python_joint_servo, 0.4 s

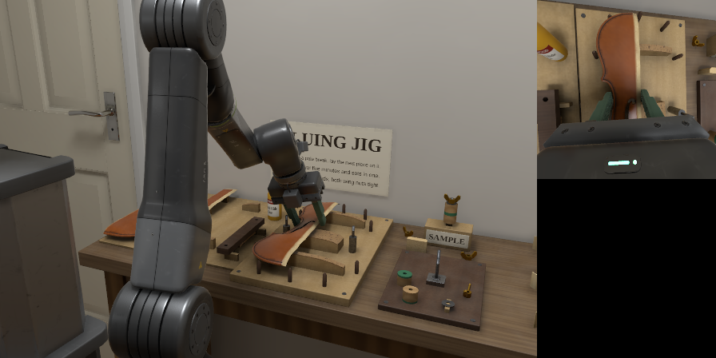R joints -14 24 103 -25 34 21, 557 7 52, 40 -14 -90, 15 -97 22, 51. Torso joints 302. Base. Camera -416 -460 507, 82 48 -31, 50 -86 -1
arm.servo_j([-0.238, 0.420, 1.795, -0.428, 0.591, 0.361])
arm.gripper.move(0.051)
torso.move(0.302)
base.move(0.000, 0.000, 0.000)

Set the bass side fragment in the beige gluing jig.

arm.servo_j([-0.236, 0.435, 1.807, -0.444, 0.567, 0.377])
arm.gripper.move(0.061)
